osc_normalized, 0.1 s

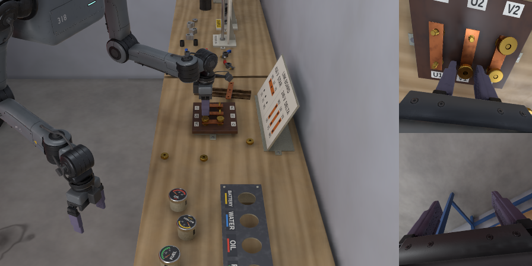R 250 -290 833, 0 0 -100, 0 100 0, 94. L 335 334 857, 0 0 -100, 40 -92 0, 35. Base. Camera 927 -953 1775, -35 73 -59, 90 43 -1

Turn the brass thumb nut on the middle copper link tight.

[0.000, 0.000, 0.000, 0.000, 0.000, 0.000, -1.00, 0.000, 0.000, 0.000, 0.000, -0.001, 0.010, 0.99, 0.000, 0.000, 0.000]
